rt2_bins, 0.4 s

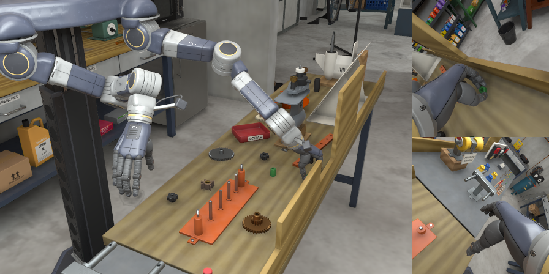R 519 -117 196, 0 2 -100, 55 -84 -1, 96, tips 15 -12 123, 21 106 124, 4 106 125, -13 107 122, -28 104 102. L 643 437 18, 0 0 -100, -33 -94 0, 14, tips 15 -32 125, 24 -59 126, 7 -61 125, -10 -40 66, -22 -39 59. Base. Camera 1270 -583 735, -66 60 -44, 68 73 -2

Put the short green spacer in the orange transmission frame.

0 128 128 128 128 128 128 0 128 128 128 128 128 128 128 128 128 128 128 128 128 128 128 128 128 131 128 128 128 229 128 128 128 128 128 128 128 128 128 128 128 126 129 128 127 128 128 128
